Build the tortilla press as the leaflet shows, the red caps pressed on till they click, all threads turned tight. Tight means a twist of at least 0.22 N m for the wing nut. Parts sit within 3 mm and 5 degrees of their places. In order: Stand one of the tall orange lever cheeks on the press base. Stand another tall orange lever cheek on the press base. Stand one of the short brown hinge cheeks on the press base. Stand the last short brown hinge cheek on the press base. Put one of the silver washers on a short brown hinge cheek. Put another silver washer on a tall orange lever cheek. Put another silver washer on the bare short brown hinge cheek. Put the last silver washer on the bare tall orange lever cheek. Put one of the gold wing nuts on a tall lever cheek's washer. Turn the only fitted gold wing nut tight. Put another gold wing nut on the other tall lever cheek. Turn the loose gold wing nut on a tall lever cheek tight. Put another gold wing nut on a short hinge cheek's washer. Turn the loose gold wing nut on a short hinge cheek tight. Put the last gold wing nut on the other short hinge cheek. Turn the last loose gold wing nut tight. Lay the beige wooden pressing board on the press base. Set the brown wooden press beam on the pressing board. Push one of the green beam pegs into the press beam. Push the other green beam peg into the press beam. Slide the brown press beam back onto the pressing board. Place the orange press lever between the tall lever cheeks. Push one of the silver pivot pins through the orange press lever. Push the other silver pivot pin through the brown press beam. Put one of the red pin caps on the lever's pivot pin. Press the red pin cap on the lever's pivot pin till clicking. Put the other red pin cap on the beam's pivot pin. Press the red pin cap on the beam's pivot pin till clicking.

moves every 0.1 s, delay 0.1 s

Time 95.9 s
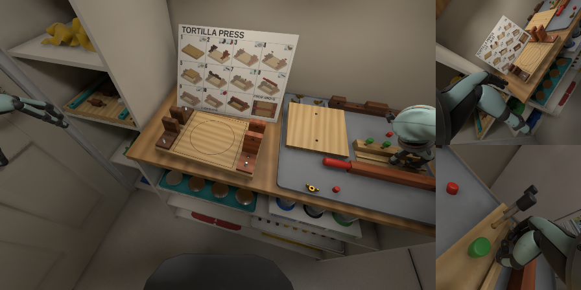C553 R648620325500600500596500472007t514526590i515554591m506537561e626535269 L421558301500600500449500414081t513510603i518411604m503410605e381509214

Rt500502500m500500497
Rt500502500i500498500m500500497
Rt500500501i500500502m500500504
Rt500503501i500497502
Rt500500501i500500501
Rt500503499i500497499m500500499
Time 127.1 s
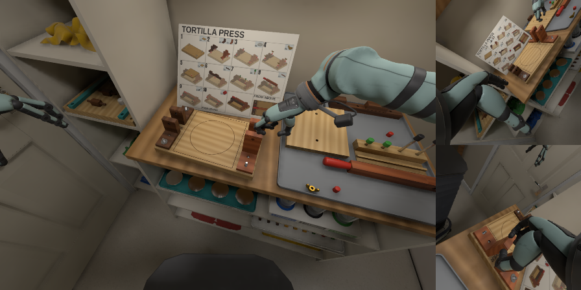C553 R539587328499600501400499507017t514519591i514560592m505537562e618545282 L421558301500600500449500414081t513510603i518411604m503410605e381509214

R510499498
R502499499
R500499499500500500500
hold
hold
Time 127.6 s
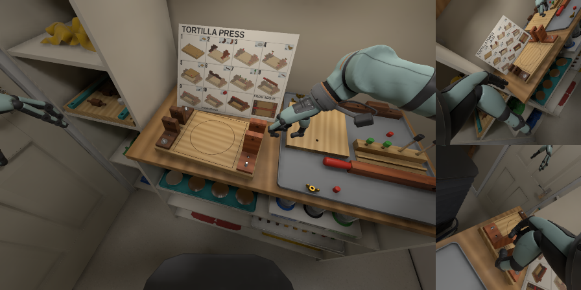C553 R545587326500600500400500502017t514519591i514560592m505537562e621545279 L421558301500600500449500414081t513510603i518411604m503410605e381509214

B501497499
B503489494
B506478488
B509466482
B512456476
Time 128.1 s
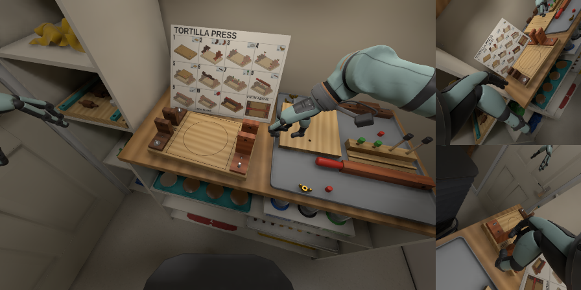C553 R546586327501600500400501502017t514519591i514560592m505537562e622545280 L422558301501600500449501414081t513510603i518411604m503410605e382509214

R506500500 B514448472
B515443469
B516441468
B516441468
B515443469
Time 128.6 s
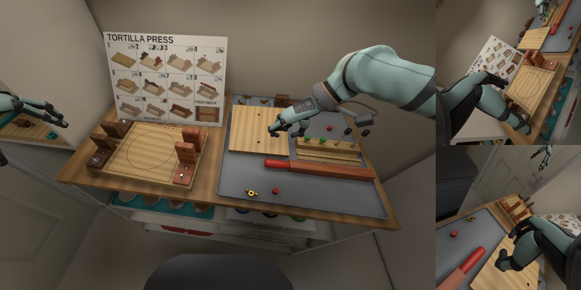C553 R545587326500600500400500503017t514519591i514560592m505537562e617545279 L421558301500600500449500414081t513510603i518411604m503410605e377509211

B514447471
B512454475
B510463480
B507474486
B504486493
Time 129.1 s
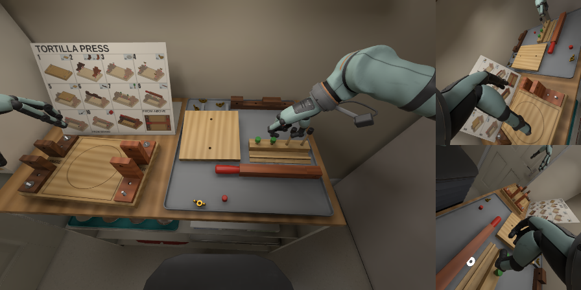C553 R544587326499600500400499503017t514519591i514560592m505537562e617545279 L420557301499600500449500414081t513510603i518411604m503410605e378509212

hold
hold
hold
hold
hold
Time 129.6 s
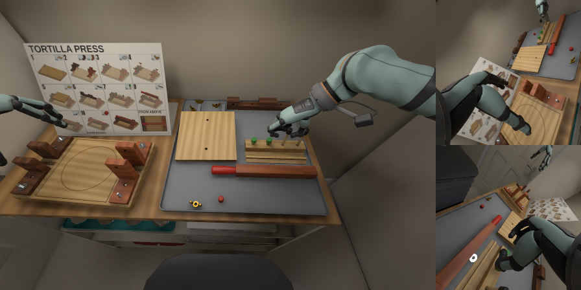C553 R545586326500600500400500502017t514519591i514560592m505537562e622545279 L421558301500600500449500414081t513510603i518411604m503410605e382509214

hold
hold
hold
hold
hold
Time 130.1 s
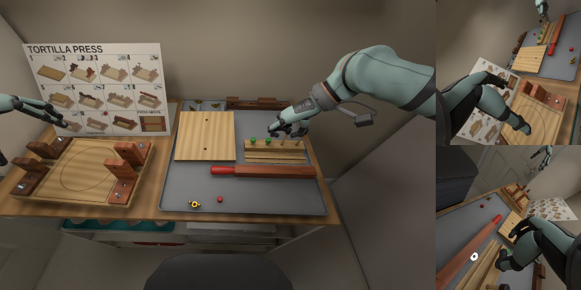C553 R545587326500600500400500502017t514519591i514560592m505537562e621545279 L421558301500600500449500414081t513510603i518411604m503410605e381509214

R501509499
R502521498
R502533498
R501540497
R501542497501501500500
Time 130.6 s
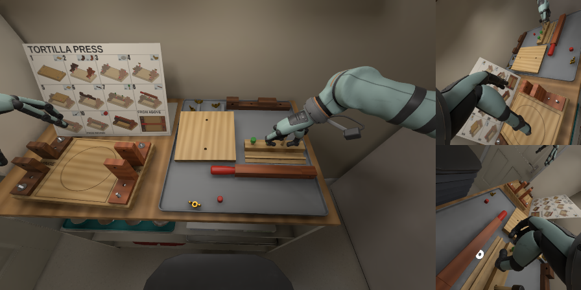C553 R545598326500600500400500502017t514519591i514560592m505537562e621550279 L421558301500600500449500414081t513510603i518411604m503410605e381509214

R502541497
R502532497
R501521498
R500510499
R500502499
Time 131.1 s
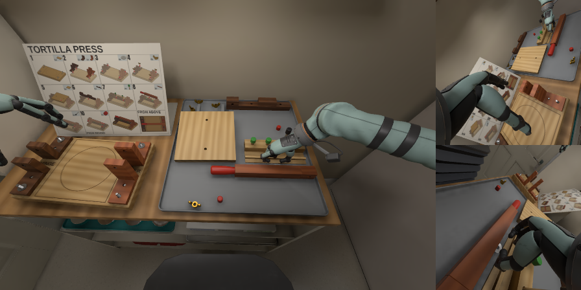C553 R546616325500600500400500503017t514519591i514560592m505537562e621561277 L421558301500600500449500414081t513510603i518411604m503410605e381509214

hold
hold
R500506499
R500513499
R500514499
R500511499
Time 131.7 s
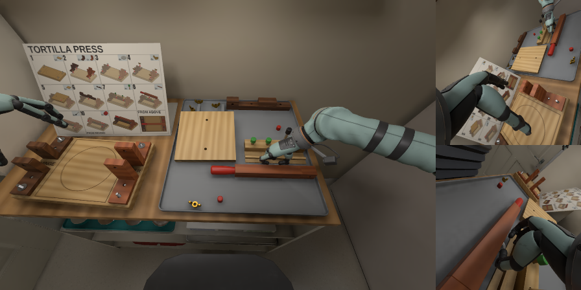C553 R546620325500600500400500503017t514519591i514560592m505537562e620563277 L421558301500600500449500414081t513510603i518411604m503410605e381509214

hold
R500500499
Rt500503500i500497500
Rt500509500i500492501
hold
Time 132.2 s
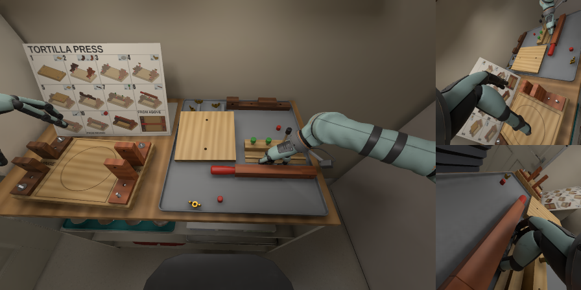C553 R546623325500600500400500503016t514519591i514559591m505537562e620565277 L421558301500600500449500414081t513510603i518411604m503410605e381509214

Rt500502499i500499499m500500499
Rt500502498i500499498m500500497
Rt501502498
Ri500498500m500500497
Rm500500497
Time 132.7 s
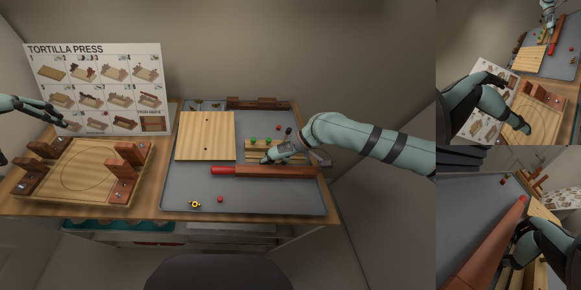C553 R546623325500600500400500503008t514525590i515555590m505537560e620565277 L421558301500600500449500414081t513510603i518411604m503410605e381509214

Rt500501500i500499500
hold
Ri500498500
hold
R500499500
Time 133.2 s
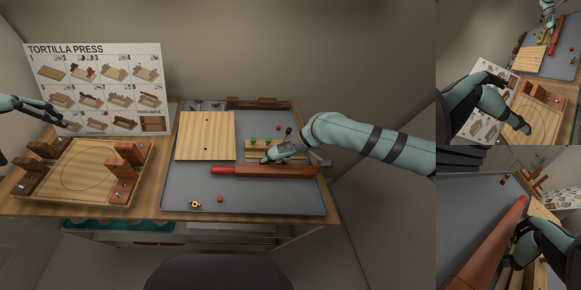C553 R546623325500600500400500503008t514525590i515554591m505537557e620565277 L421558301500600500449500414081t513510603i518411604m503410605e381509214

hold
Rt500502499
hold
hold
R500487499
R500472499
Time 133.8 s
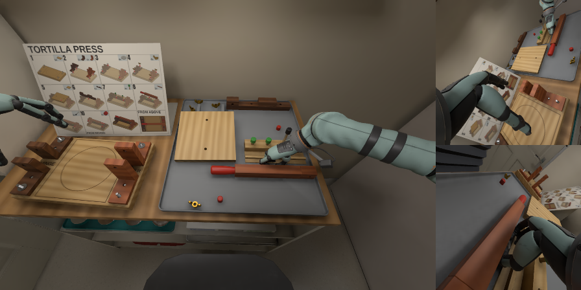C553 R546623325500600500400500503008t514525590i515554591m505537557e620565277 L421558301500600500449500414081t513510603i518411604m503410605e381509214

R500459498
R500452493
R499459477499497500500e509473492
R499473460499494500500i500498499e512477485
R499486451500493500500t501503500
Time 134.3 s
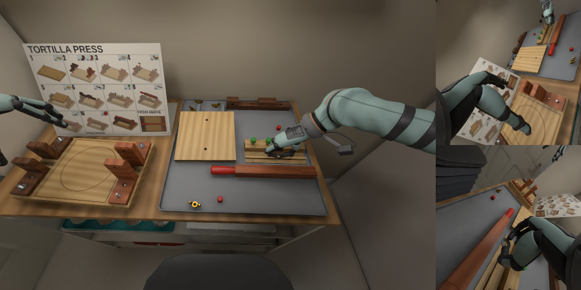C553 R545603321500600501400500502008t514525590i515554591m505537557e623553276 L421558301500600500449500414081t513510603i518411604m503410605e381509214

R498495450499493500500t501503499i501497498
R498499458499494500500t501504499m500500499
R499500470m500500498
R500500484
R500499495499499501500
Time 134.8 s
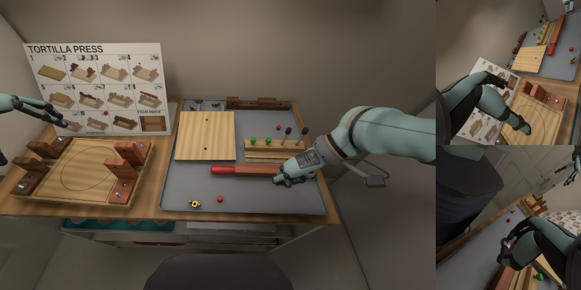C553 R544600298501600501400501491007t515525591i515554591m505537556e629546266 L421558301500600500449500414081t513510603i518411604m503410605e381509214

hold
hold
B500501500
B499508505
B497522513
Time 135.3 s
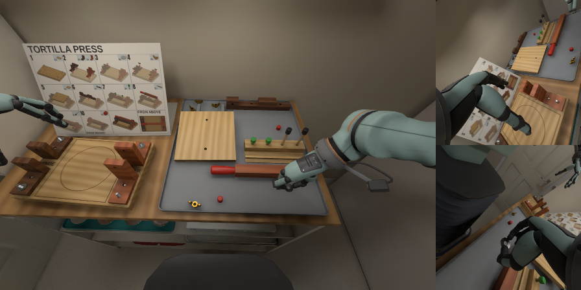C553 R544600297500600500400500491007t515525591i515554591m505537555e629546265 L421558301500600500449500414081t513510603i518411604m503410605e381509214

B495536521
R491497498 B493547528
B492553532
B492555532
B492551530
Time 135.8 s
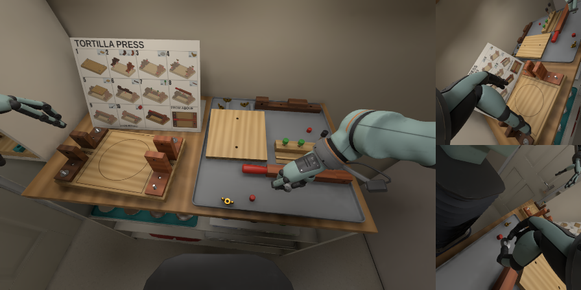C553 R543600297500600500400500490007t515525591i515554591m505537555e629547266 L420558301500600500449500414081t513510603i518411604m503410605e381509213

B493542526
B496530519
B498516509
B500509505
B503515509
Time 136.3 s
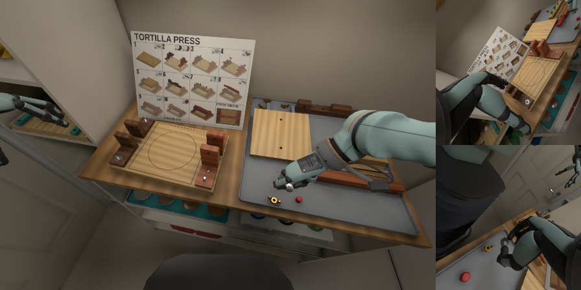C553 R545599297500600500400500491007t515525591i515554591m505537555e632546265 L422558301500600500449501414081t513510603i518411604m503410605e383509215

B506529518
B507542525
R488496500500500498500 B508551530
B509555532
B509553532
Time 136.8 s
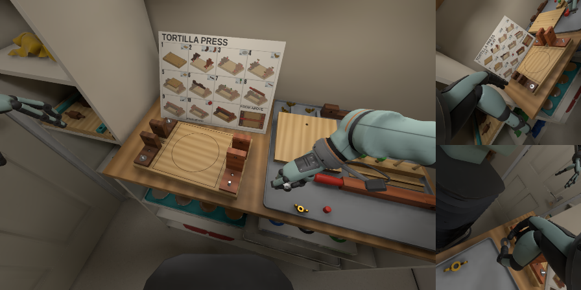C553 R543600297500600500400500490007t515525591i515554591m505537555e627547266 L420558301500600500449500414081t513510603i518411604m503410605e380509214

B508546528
B506535521
B503521513
hold
hold
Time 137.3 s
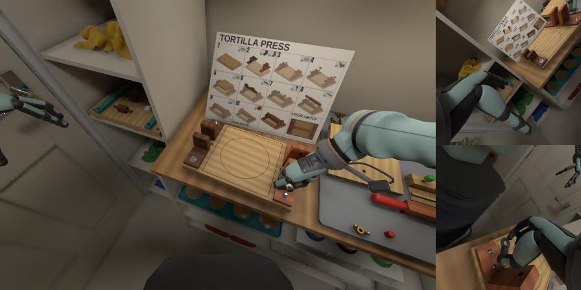C553 R545599297501600500400501491007t515525591i515554591m505537555e632546264 L422558301500600500449500414081t513510603i518411604m503410605e383508213

hold
hold
hold
hold
hold
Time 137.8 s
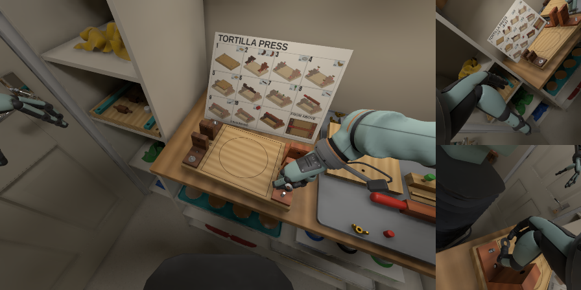C553 R544600297500600500400500491007t515525591i515554591m505537555e628546266 L421558301500600500449500414081t513510603i518411604m503410605e380509214

hold
hold
hold
R501507499
R502514499
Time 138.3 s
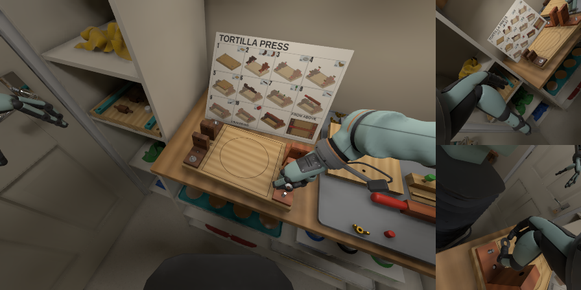C553 R544600297500600500400500491007t515525591i515554591m505537555e629546266 L421558301500600500449500414081t513510603i518411604m503410605e381509214

R503515499
R503513499
R502507499
R501501499
hold
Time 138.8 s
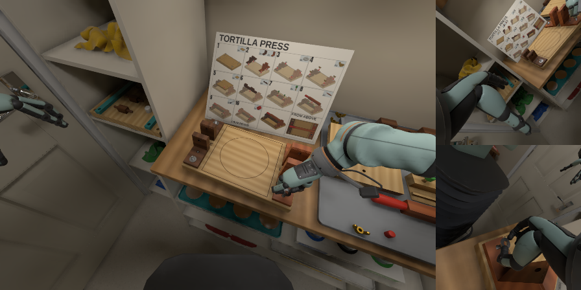C553 R545607297500600500400500491007t515525591i515554591m505537555e629550265 L421558301500600500449500414081t513510603i518411604m503410605e381509214

hold
R500499499
Rt500505498i500496499
R500502499t500508497i501494498m500501499
R500505500i501493497
R500504500t500507497i501494498m500501498
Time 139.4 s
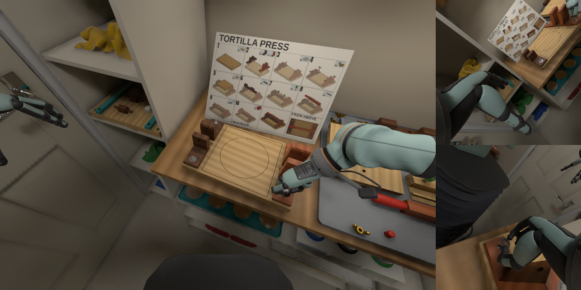C553 R545608297500600500400500491007t514526591i515554591m505537554e629551265 L421558301500600500449500414081t513510603i518411604m503410605e381509214

R501503500t500505497i500495498
R501502499
R500501499
Rt500504498i501496498
Rt500503499m500499501
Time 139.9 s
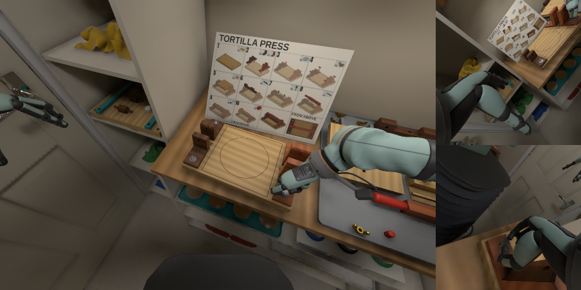C553 R546610297500600500400500491008t514526590i515554592m505538553e629552265 L421558301500600500449500414081t513510603i518411604m503410605e381509214

hold
hold
R500500499i500497499m500500501
R500502499
R500503499
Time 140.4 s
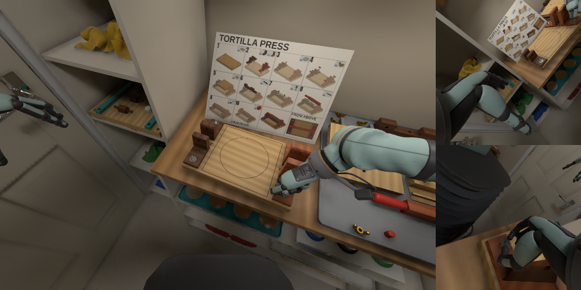C553 R546611297500600500400500491008t514525590i515554591m505537554e629552265 L421558301500600500449500414081t513510603i518411604m503410605e381509214

R500503499
R500503499
R500503499
R500502499
hold
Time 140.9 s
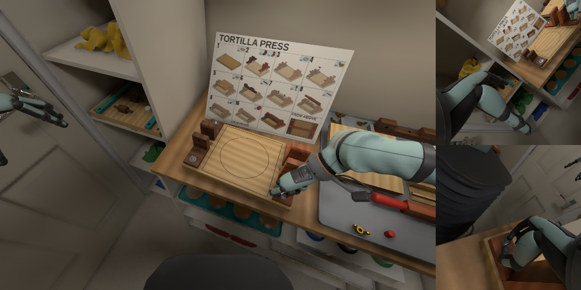C553 R545613297500600500400500491008t514525590i515554591m505537554e629554265 L421558301500600500449500414081t513510603i518411604m503410605e381509214

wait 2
Lm500501500
Li499500500m500513500
Li497500500m500540488
Li496500500m501546471
Li496500500m502536460
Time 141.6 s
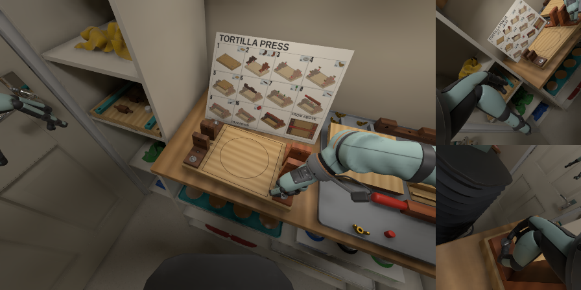C553 R545613297500600500400500491008t514525590i515554591m505537554e629554265 L421558301500600500449500414073t513510603i516411604m503438600e381509214

Lm502516469
hold
hold
hold
Rt500502499i500498499 Lm500500499
Rt501500500i500499500
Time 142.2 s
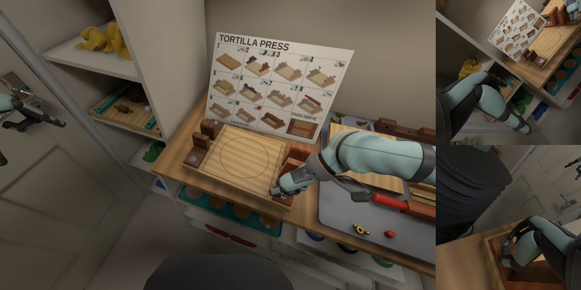C553 R545613297500600500400500491008t514525590i515554591m505537554e629554265 L421558301500600500449500414060t513510603i513412604m505464563e381509214

Rt500499500i500501500
Rt500498500i500502500
Rt499497500i499503500
Rt499497500i499503500m500499504
Rt500497500i500502500m500500505
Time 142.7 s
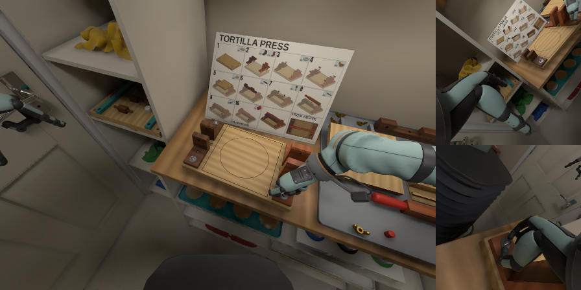C553 R545613297500600500400500491011t514523590i514556591m505537554e629554265 L421558301500600500449500414060t513511603i513412604m505464562e381509214

Rm500500505
R501491499500501500500i500501500m500500504
R501478500m500500503
R507465504500506500500
R517455509500516500500m500500501
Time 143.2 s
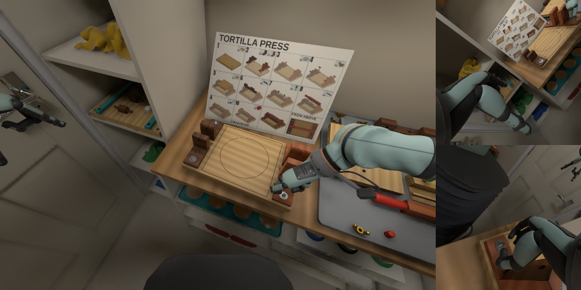C553 R546607298500600500400500493014t514521590i514558592m505537561e629551265 L421558301500600500449500414060t513511603i513412604m505464562e381509214

R525450514500523500500
R529450517500527500500
R531458518500530500500
R531469519500532500500
R531480519500533500500
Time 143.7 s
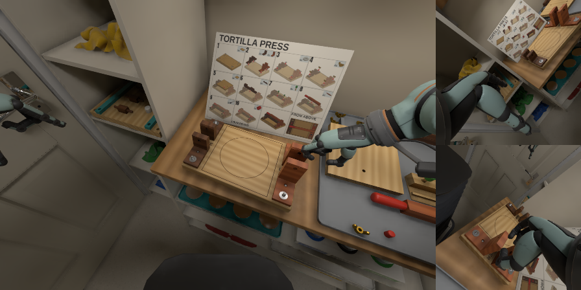C553 R561582307500600500409500541014t514521590i514558592m505537562e632531249 L421558301500600500449500414060t513511603i513412604m505464562e381509214

R532491519500533500500
R534498520501533500500
R538499522501533500500
R537499521500529500500
R531499518500523499500
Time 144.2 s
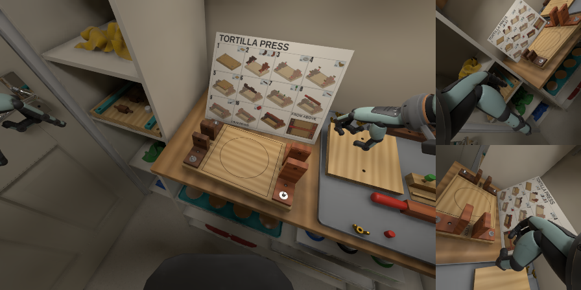C553 R580579319499600500450500587014t514521590i514558592m505537562e632523239 L421558301500600500449500414060t513511603i513412604m505464562e381509214

R520499512501515499500
R508499505501507499500
R502499500
hold
hold
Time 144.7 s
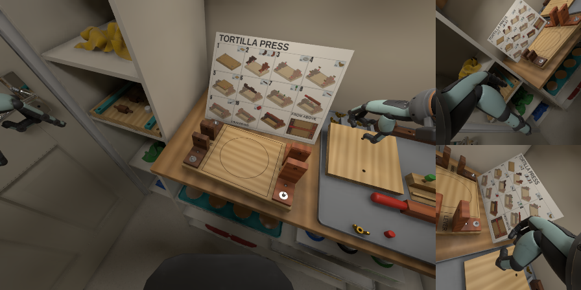C553 R587579323500600500468500595014t514521590i514558592m505537562e632523238 L421558301500600500449500414060t513511603i513412604m505464562e381509214

hold
hold
R499499499
hold
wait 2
B498498500
